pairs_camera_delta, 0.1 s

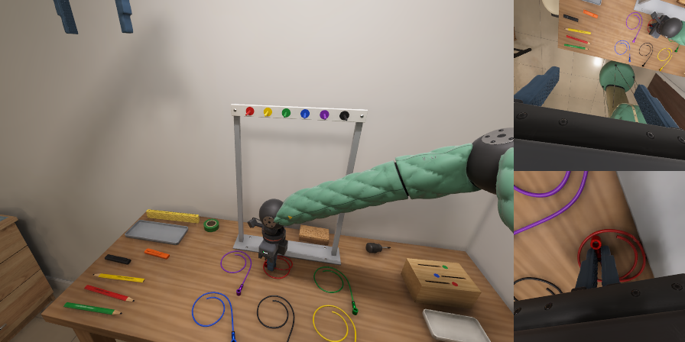R 49 312 797, 0 90 45, 45 -40 80, 8. L -295 -269 446, 0 89 45, 98 9 -18, 110. Camera 650, 0 -89 -45

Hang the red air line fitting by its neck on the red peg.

R: position x=+0 y=-3 z=-2 grip=-8 | L: position x=+0 y=+0 z=+0 rotation rx=+0.1 ry=+0.0 rz=+0.0
